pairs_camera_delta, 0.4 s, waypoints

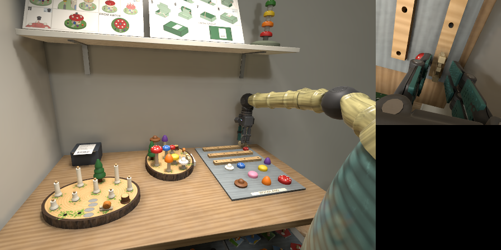R 335 82 1188, -4 96 29, -26 -29 92, 36. Base. Camera 480, 4 -96 -29

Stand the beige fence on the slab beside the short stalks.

position x=-1 y=+20 z=+6 | base forward=+0 left=+0 turn_left=+0.0
